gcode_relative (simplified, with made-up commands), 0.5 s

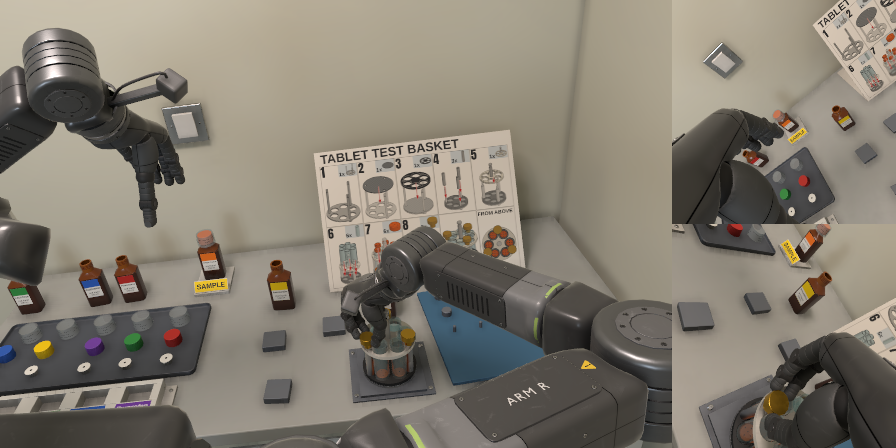R 459 -265 109, 0 0 -100, 76 65 0, 20, tips 15 29 124, 24 64 125, 6 63 125, -9 41 58, -22 40 52. L 438 -12 407, 0 0 -100, -100 0 0, 96, tips 15 12 123, 21 -106 124, 4 -106 125, -13 -107 122, -28 -104 102. Base. Camera -198 -300 721, 85 8 -51, 2 -99 -11

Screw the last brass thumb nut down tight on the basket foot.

T1 G91 G1 X0.4 Y0.4 Z0.6 A0.0 B0.3 C46.3 S23.4
T1 M100 (thumb) 0.0 -1.7 -0.4
T1 M100 (index) 0.2 2.4 -0.2
T1 M100 (middle) -0.3 2.4 0.1
T1 M100 (ring) 0.2 -0.6 2.6
T1 M100 (little) 0.7 0.2 2.4
T2 G91 G1 X0.3 Y-0.2 Z-0.1
